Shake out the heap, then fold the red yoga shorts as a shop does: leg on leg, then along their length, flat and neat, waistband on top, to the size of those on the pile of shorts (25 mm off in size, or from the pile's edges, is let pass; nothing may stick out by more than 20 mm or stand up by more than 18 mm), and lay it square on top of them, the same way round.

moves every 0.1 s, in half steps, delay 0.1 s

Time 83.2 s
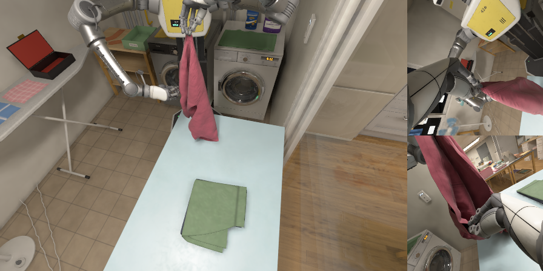C552 R453673460558542570577500436000t517541635i526552635m507553635r489554632e370583472 L478592446460590483555509417000t518451634i527443637m505452632r489449631e572585476

Rt501507500 Lt504467482
Rt501508499 Lt504467482
Rt501511496i498494498m500497498 Lt504467482
Rt503524490i496487495m499493496 Lt504467482
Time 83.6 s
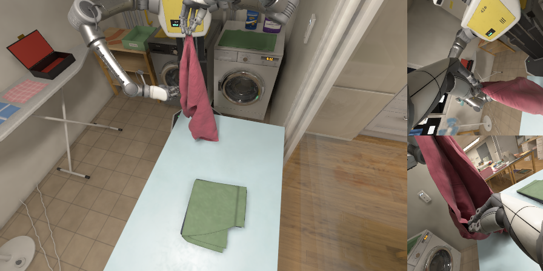C552 R453673460558542570577500436000t517543636i526553635m507552636r489551632e370583472 L478592446460590484555509417000t518451634i527443637m505452632r489449631e572585476

Rt504535483i494481491m499489494 Lt504467482
Rt505538480i493479489m499488493 Lt504467482
Rt505536480 Lt504467482
Rt505536481i493478489 Lt504467482
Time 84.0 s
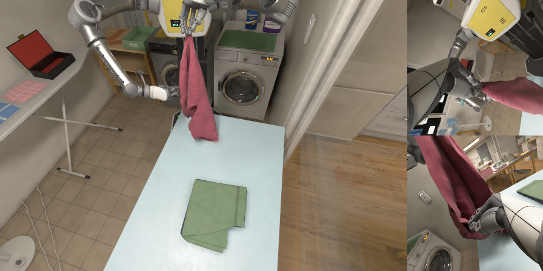C552 R453673460558542570577500436000t518547634i526553636m507551635r489551632e370583472 L478592446460590484555509417000t518451634i527443637m505452632r489449631e572585476

Rt504532482m500496497 Lt504467482
Rt504531482m500499499 Lt504467482
Rt499494501i498499499m501513505r500504500 Lt504467482
Rt499493501i499499499 Lt504467482
